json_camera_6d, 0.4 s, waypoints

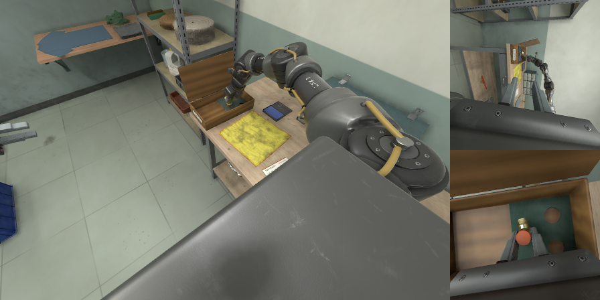R 26 -300 924, -27 24 93, 77 -53 36, 25. L -599 -60 476, 75 -35 57, 33 -54 -77, 30. Base. Camera 1558, 0 -56 -83
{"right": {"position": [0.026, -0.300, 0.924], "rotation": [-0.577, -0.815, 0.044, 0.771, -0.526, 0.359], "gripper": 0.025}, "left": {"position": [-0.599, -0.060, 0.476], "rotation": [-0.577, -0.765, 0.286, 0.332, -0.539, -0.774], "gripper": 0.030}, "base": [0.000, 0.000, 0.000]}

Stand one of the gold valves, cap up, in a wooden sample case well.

{"right": {"position": [0.026, -0.296, 0.928], "rotation": [-0.579, -0.814, 0.043, 0.770, -0.528, 0.358], "gripper": 0.000}, "left": {"position": [-0.599, -0.059, 0.476], "rotation": [-0.577, -0.765, 0.286, 0.332, -0.539, -0.774], "gripper": 0.030}, "base": [0.000, 0.000, 0.000]}
